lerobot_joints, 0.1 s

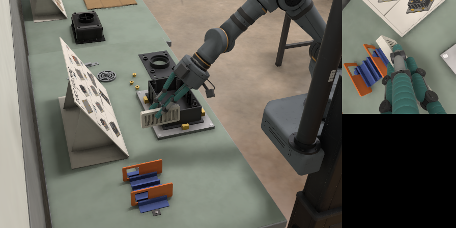R joints 28 -109 34 102 58 7 -68, 260 496 176, 1 66 -75, 100 -1 0, 21. Torso joints 826. Base. Camera -761 830 998, 74 -28 -61, -33 -94 2
{"j1.pos": 27.7, "j2.pos": -108.8, "j3.pos": 34.3, "j4.pos": 101.5, "j5.pos": 57.9, "j6.pos": 7.3, "j7.pos": -68.1, "grip.pos": 17, "t1.pos": 825.7, "forward.pos": 0.0, "left.pos": 0.0, "turn_left.pos": 0.0}

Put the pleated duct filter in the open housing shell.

{"j1.pos": 34.3, "j2.pos": -107.1, "j3.pos": 33.9, "j4.pos": 101.0, "j5.pos": 62.0, "j6.pos": 13.8, "j7.pos": -81.4, "grip.pos": 10, "t1.pos": 827.4, "forward.pos": 0.0, "left.pos": 0.0, "turn_left.pos": 0.0}
